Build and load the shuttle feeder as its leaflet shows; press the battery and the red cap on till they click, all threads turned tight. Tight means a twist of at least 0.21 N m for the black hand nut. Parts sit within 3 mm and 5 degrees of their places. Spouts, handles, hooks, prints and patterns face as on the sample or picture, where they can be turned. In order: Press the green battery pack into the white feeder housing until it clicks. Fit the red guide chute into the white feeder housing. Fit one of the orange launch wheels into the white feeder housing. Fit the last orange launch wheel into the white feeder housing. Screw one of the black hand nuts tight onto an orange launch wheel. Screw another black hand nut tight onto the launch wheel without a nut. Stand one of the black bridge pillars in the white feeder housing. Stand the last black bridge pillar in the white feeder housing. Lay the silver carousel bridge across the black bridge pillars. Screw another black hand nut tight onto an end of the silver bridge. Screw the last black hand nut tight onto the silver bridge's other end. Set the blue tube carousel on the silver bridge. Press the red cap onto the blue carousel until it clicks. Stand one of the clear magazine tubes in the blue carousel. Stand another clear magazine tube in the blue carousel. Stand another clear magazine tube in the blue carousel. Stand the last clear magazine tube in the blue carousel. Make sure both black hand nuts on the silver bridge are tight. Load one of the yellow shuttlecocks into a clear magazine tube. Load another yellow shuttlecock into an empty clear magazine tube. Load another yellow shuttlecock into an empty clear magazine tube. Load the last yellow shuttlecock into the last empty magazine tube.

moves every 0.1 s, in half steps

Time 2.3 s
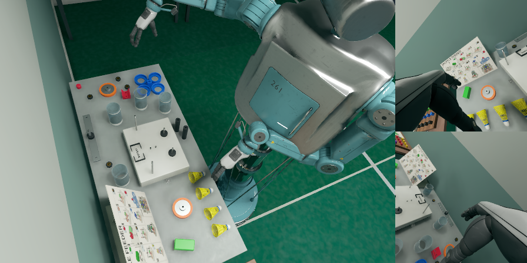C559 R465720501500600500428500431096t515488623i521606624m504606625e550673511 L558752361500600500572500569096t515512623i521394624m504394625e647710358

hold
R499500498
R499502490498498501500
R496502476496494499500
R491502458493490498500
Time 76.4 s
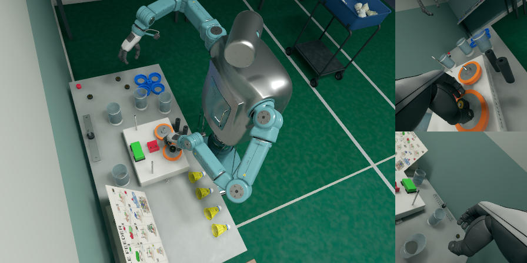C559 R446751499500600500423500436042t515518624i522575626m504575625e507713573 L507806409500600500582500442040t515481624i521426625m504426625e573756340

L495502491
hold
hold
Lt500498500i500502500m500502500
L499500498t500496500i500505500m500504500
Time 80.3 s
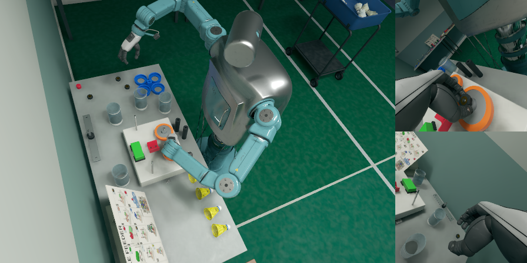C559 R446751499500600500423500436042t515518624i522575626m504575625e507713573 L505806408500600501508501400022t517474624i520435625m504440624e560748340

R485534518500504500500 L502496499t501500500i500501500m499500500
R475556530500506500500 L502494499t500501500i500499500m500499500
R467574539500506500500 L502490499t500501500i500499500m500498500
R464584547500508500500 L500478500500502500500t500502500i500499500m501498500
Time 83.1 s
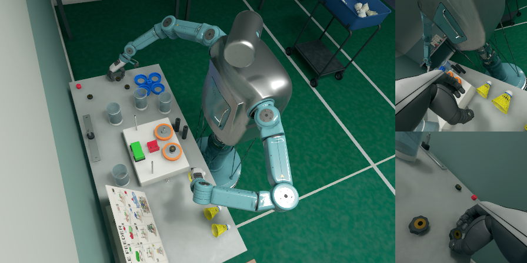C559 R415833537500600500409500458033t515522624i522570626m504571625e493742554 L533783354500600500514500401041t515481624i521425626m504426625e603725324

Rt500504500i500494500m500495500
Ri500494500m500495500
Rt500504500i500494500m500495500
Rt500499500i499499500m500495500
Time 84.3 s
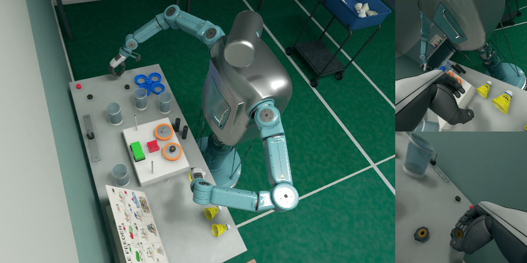C559 R419816532500600500415500448024t515525624i521564626m504564625e496729563 L533783354500600500514500401041t515481624i521425626m504426625e603725324

R554432432500478500500m501497499
R558442426500478500500
R561450421499478498500
R562454418499478498500
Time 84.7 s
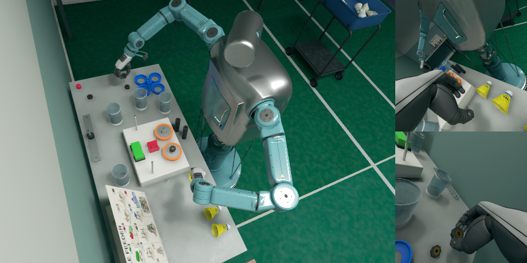C559 R431803516500600501424500435024t515525624i521564626m504564625e501722569 L533783354500600500514500401041t515481624i521425626m504426625e603725324

R562460418499476498500
R564464418499476498500
R565470415499478498500
R565474415498478501500e486496490
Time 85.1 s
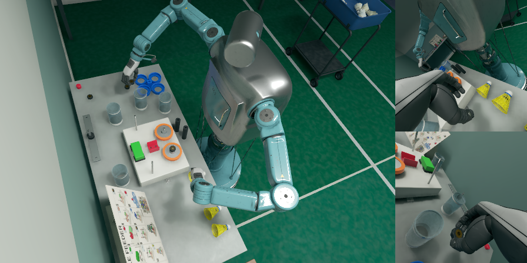C559 R445795498500600501436501423024t515525624i521564626m504564625e502721569 L533783354500600500514500401041t515481624i521425626m504426625e603725324

R565476415499478498500e480500486
R566478412499478498500
R569484414499478498500
R567486414498476501500
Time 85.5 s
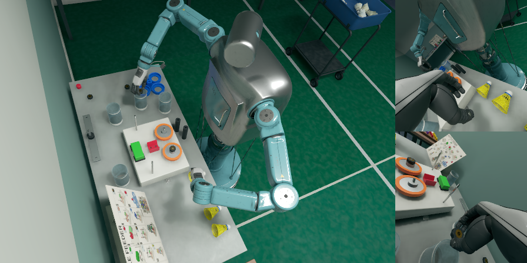C559 R459790480500600501450501413024t515525624i521564626m504564625e497722565 L533783354500600500514500401041t515481624i521425626m504426625e603725324

R566490412500476500500
R566492412499478498500
R566496412499478498500
R569500414500478500500
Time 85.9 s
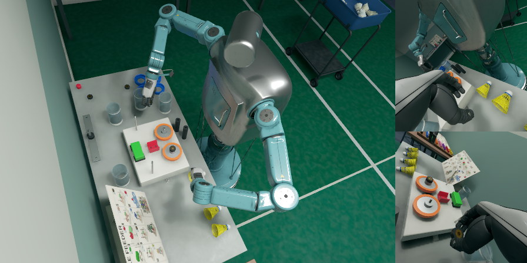C559 R474788461500600501465501406024t515525624i521564626m504564625e488728555 L533783354500600500514500401041t515481624i521425626m504426625e603725324

R569506414500478500500t503514496e454528425
R565514415498478501500
R562526418498478501500
R557536427499480498500
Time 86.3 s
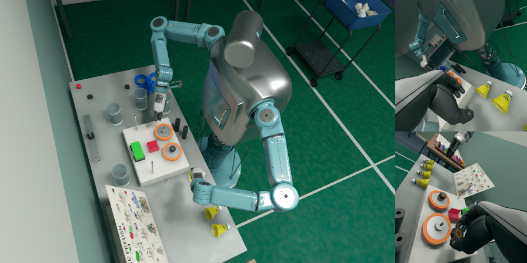C559 R487791445500600500479500402024t516525624i521564626m504564625e479735538 L533783354500600500514500401041t515481624i521425626m504426625e603725324

R537540450499484498500
R520538474500488500500
R508524493
R502508499
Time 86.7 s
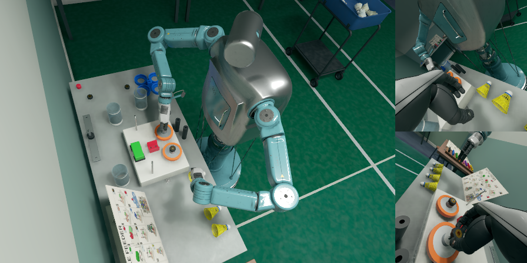C559 R494799435500600501490501400024t516525624i521564626m504564625e478741529 L533783354500600500514500401041t515481624i521425626m504426625e603725324

R500500500
Rt501514497m500497499
R500500500
R500504500498500501500
R500508500
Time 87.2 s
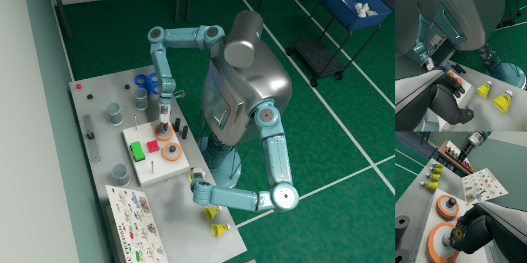C559 R494799435500600500490500400024t516525624i521564626m504564625e478742529 L533783354500600500514500401041t515481624i521425626m504426625e603725324

R500512500
R500512500
R500512500
R498510501
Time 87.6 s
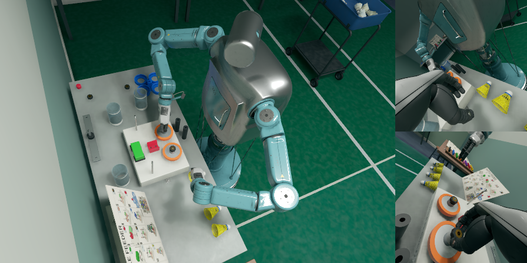C559 R494802435500600500490500400024t515525624i521564626m504564625e479743530 L533783354500600500514500401041t515481624i521425626m504426625e603725324

R500510500
R500510500
R500512500
R500512500
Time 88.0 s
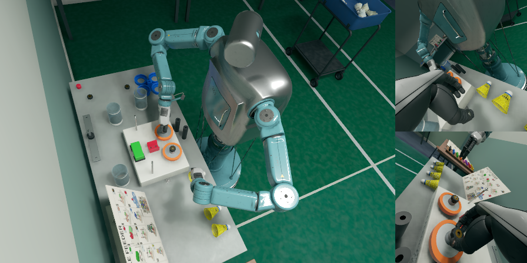C559 R494804435500600500490500400024t515525624i521564626m504564625e479744530 L533783354500600500514500401041t515481624i521425626m504426625e603725324

hold
hold
R498502501502492499500t501511498i500492498m500498500
R497502499502484499500t500504500i500497500m500499500
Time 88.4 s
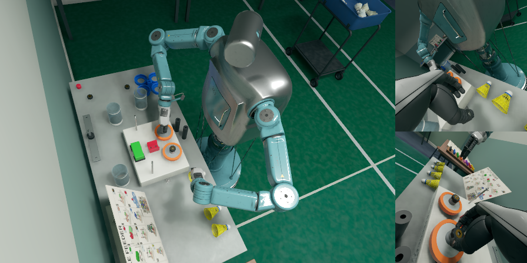C559 R494804435500600500492500400024t515525624i521564626m504564625e479744529 L533783354500600500514500401041t515481624i521425626m504426625e603725324

R500502494500480500500t500499500i500501500m500501500e487480488
R502502489500480500500t499499500m500502500 L500500500
R515502484500482500500t500499500i500503500m500503500
R527500480500482500500t500500499i500503500m500503500
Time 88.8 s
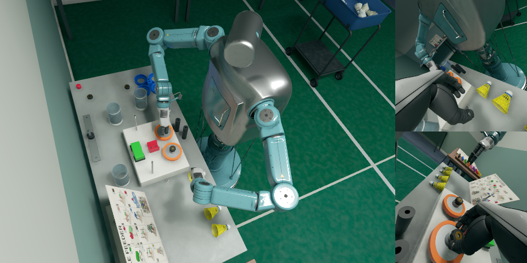C559 R495805434500600500506500400032t514518625i521565626m504566625e477741526 L533783354500600500514500401041t515481624i521425626m504426625e603725324

R528500471500480500500t501500499i500507500m500507500
R519498459500480500500t501500499i500508500m500507500
R500498458498480501500t500503499m500506500
R481498464498480501500t497505499
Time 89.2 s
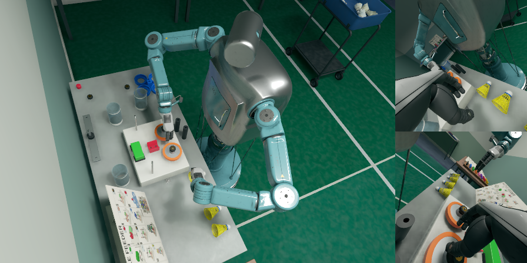C559 R499805427500600501520501402045t520514624i521574626m504573625e475741518 L533782354500600500514500401041t515481624i521425626m504426625e603725324

R464498483498482501500t494505499
R455500504501482502500t491502500
R465504527501480502500t490496500
R483504542500480500500t493491501
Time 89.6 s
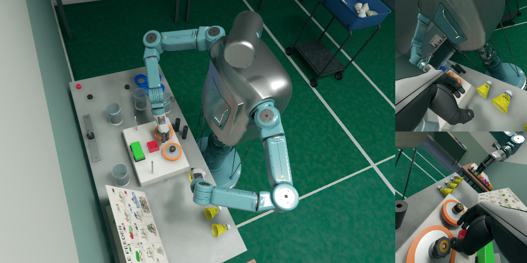C559 R492804426499600500533500406033t514526622i521575626m504574625e473736516 L533783354500600500514500401041t515481624i521425626m504426625e603725324

R508504546500480500500t497489501
R529502539500480500500t501490502
R542500517500482500500t503494501
R545500496502482499500t504498501e498498482
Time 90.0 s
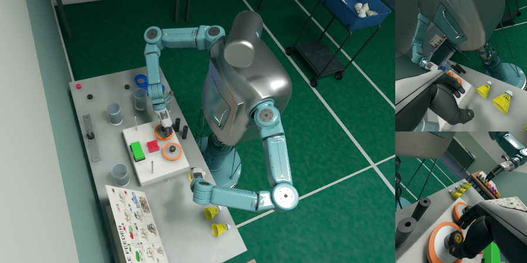C559 R497805434499600500546500411047t510512624i521575626m504574625e474736522 L533782354500600500514500401041t515481624i521425626m504426625e603725324

R537500478501480497500t505502501e495498463
R521500465499482498500t505506501
R498500460500482500500t502510500
R476500464498482501500t498512499
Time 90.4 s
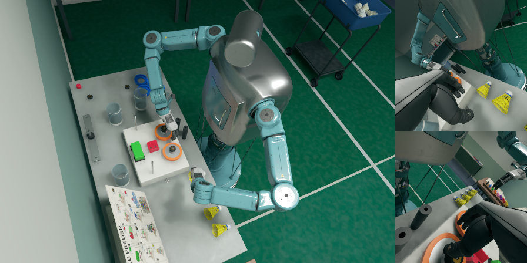C559 R502805429500600501558501419049t523511625i521575626m504574625e473736513 L534782355500600500514500401041t515481624i521425626m504426625e603725324

R458498479498486501500t492510499
R451500500499492503500t489503500
R460504525t489494501
R476506540t493490501
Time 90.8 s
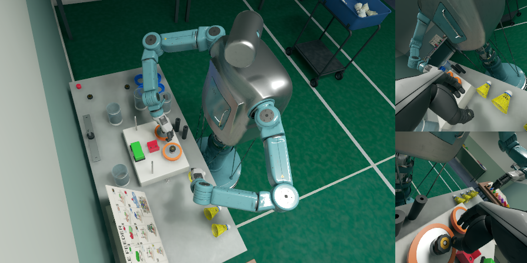C559 R495805427499600499563500423031t513529623i521575626m504574625e473736512 L533783354500600501514501401041t515481624i521425626m504426625e603725324

R501504544t498487501
R522502539t502488501
R538502518t506492501
R544502497t508498501e497498491
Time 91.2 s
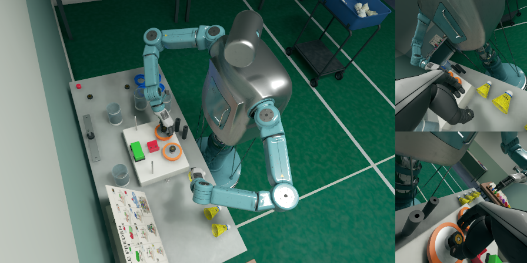C559 R498805434499600500564500423048t509511624i521575626m504574625e474736519 L533782354500600500514500401041t515481624i521425626m504426625e603725324

R534500475t507502500
R516498460t504506500
R493498458t501509500
R474498463t497511500
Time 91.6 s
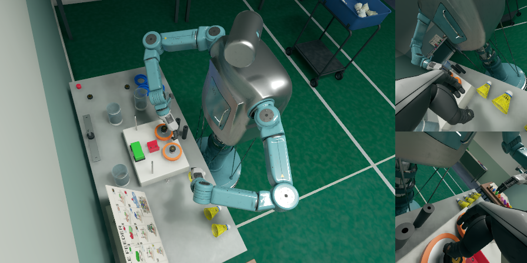C559 R503805429500600501563500423048t524511624i521575626m504574625e473737513 L533782355500600500514500401041t515481624i521425626m504426625e603725324

R458500477t491509500
R449502499t489502500
R458504524t488495500
R474504541t492489501
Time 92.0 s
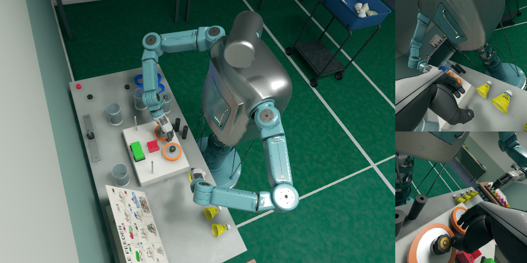C559 R496805426499600500563500423031t516529623i521575626m504574625e473737512 L533783354500600501514501401041t515481624i521425626m504426625e603725324

R501504544t497487501
R522504537t502488501e503492531
R538502518t506493501
R542500498t508498501
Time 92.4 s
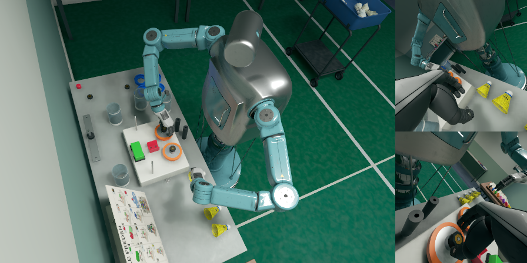C559 R498805434499600500564500423049t508511624i521575626m504574625e474735519 L533782354500600500514500401041t515481624i521425626m504426625e603725324

R534500477t508503501
R518500462t506507500
R495500457t502510500
R474500463t497512500
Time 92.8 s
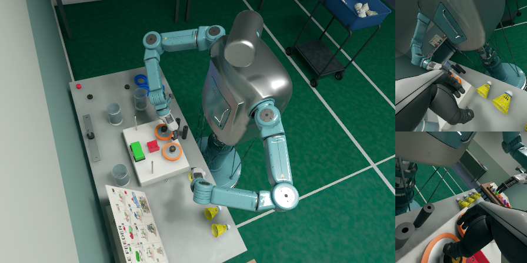C559 R502806429500600501563501423048t525511624i521575626m504574625e473737513 L533782354500600500514500401041t515481624i521425626m504426625e603725324

R458500479t492510500
R449502499t489503500
R458504524t488495500
R476504540t491489501
